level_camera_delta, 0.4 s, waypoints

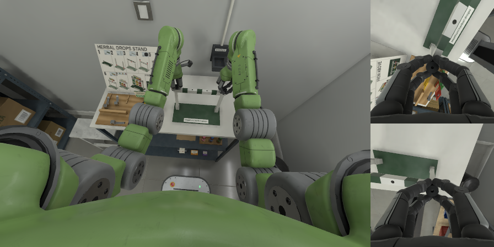R 208 568 482, 0 100 0, 100 0 9, 0, tips 19 -7 147, 18 8 147, -18 7 148, -18 -7 147. L -52 568 506, 0 100 0, 31 0 -95, 1, tips 18 9 147, 18 -8 148, -18 -8 147, -18 8 148. Base. Head 4 63. Camera 797, 0 90 44, 100 0 0

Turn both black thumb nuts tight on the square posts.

R500500501501601500501t500520489i500474485m500472484r500526485 L500501500499602500499t500481490i500525485m500525486r500474485 B500500500
